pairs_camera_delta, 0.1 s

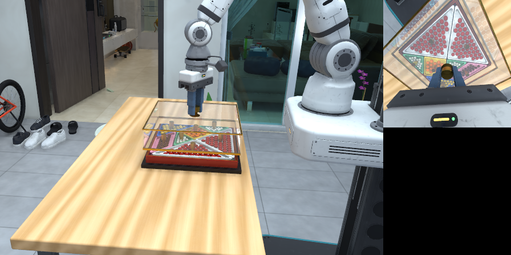R 11 -54 1030, -3 93 36, -58 28 -77, 27. Camera 460, 3 -93 -36

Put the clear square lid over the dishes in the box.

position x=+0 y=+4 z=+2 grip=-26
